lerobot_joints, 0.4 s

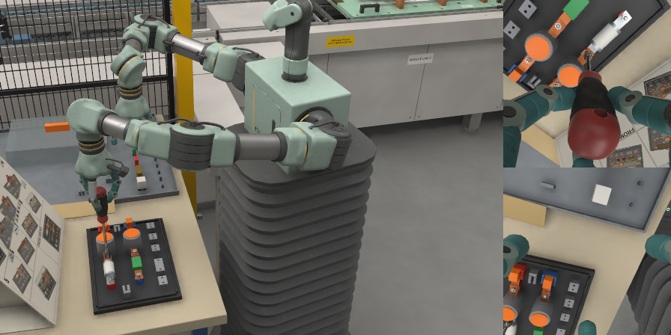R joints 105 56 -95 125 -115 111 58, 397 -256 1079, 0 0 -100, -91 42 0, 103, tips 0 -60 146, 52 30 147, -51 30 147. L joints 105 6 -101 68 -106 105 92, 563 -1 1091, -1 0 -100, 42 91 0, 25, tips 0 27 146, 19 -8 147, -9 -10 144. Torso joints 424. Base. Camera 777 1275 2027, -37 -75 -56, -90 43 3
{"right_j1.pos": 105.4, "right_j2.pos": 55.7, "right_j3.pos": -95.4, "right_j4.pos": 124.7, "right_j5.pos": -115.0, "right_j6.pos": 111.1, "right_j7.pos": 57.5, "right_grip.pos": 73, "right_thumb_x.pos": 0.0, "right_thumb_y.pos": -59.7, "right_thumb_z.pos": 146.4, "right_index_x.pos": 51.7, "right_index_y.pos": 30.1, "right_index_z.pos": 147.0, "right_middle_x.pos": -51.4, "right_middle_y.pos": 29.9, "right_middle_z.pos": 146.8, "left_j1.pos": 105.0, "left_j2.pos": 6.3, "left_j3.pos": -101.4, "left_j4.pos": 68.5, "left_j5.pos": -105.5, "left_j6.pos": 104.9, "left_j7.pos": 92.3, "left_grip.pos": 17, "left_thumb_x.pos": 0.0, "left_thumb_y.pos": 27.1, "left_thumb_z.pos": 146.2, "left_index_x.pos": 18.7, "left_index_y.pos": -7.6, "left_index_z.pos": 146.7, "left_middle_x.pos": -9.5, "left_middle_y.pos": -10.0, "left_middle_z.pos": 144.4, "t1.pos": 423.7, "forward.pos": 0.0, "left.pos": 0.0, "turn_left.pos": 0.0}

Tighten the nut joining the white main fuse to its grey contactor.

{"right_j1.pos": 105.4, "right_j2.pos": 55.7, "right_j3.pos": -95.4, "right_j4.pos": 124.7, "right_j5.pos": -115.0, "right_j6.pos": 111.1, "right_j7.pos": 57.5, "right_grip.pos": 73, "right_thumb_x.pos": 0.0, "right_thumb_y.pos": -59.8, "right_thumb_z.pos": 146.4, "right_index_x.pos": 51.7, "right_index_y.pos": 30.1, "right_index_z.pos": 146.9, "right_middle_x.pos": -51.7, "right_middle_y.pos": 30.0, "right_middle_z.pos": 146.8, "left_j1.pos": 105.0, "left_j2.pos": 6.2, "left_j3.pos": -101.5, "left_j4.pos": 68.4, "left_j5.pos": -105.6, "left_j6.pos": 105.0, "left_j7.pos": 92.3, "left_grip.pos": 9, "left_thumb_x.pos": 0.0, "left_thumb_y.pos": 27.1, "left_thumb_z.pos": 146.7, "left_index_x.pos": 18.3, "left_index_y.pos": -7.2, "left_index_z.pos": 146.8, "left_middle_x.pos": -9.5, "left_middle_y.pos": -10.1, "left_middle_z.pos": 144.4, "t1.pos": 423.7, "forward.pos": 0.0, "left.pos": 0.0, "turn_left.pos": 0.0}
